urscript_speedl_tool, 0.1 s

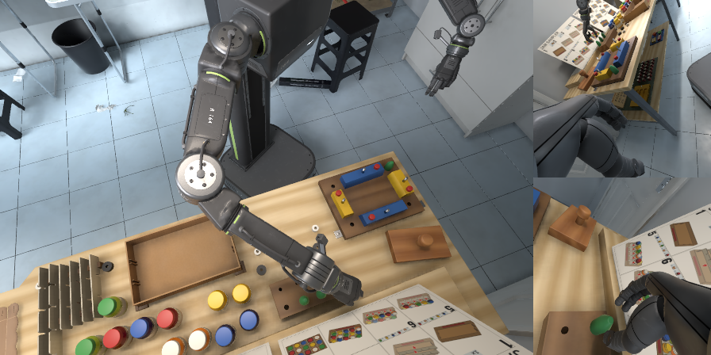R 185 778 67, 0 100 0, 95 0 -32, 34, tips 13 16 104, 20 63 106, 6 62 105, -8 34 55, -18 33 50. L 585 770 738, 1 100 0, 44 -1 90, 50, tips 13 -8 105, 20 -71 105, 5 -70 106, -8 -34 55, -18 -33 50. Base. Camera 845, -1 90 44, 100 1 0

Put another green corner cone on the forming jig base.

speedl(in_tool([0.005, -0.001, 0.044, 0.02, -0.01, 0.31]), a=5) # right
rq_move(145) # right
set_thumb([0.000, 0.000, 0.000]) # right
set_index([0.000, 0.000, 0.000]) # right
set_middle([0.000, 0.000, 0.000]) # right
set_ring([0.000, 0.000, 0.000]) # right
set_little([0.000, 0.000, 0.000]) # right
speedl(in_tool([0.000, 0.000, 0.000, 0.00, 0.00, 0.00]), a=5) # left
rq_move(95) # left
set_thumb([0.000, 0.000, 0.000]) # left
set_index([0.000, 0.000, 0.000]) # left
set_middle([0.000, 0.000, 0.000]) # left
set_ring([0.000, 0.000, 0.000]) # left
set_little([0.000, 0.000, 0.000]) # left
set_base([0.000, 0.000, 0.00])
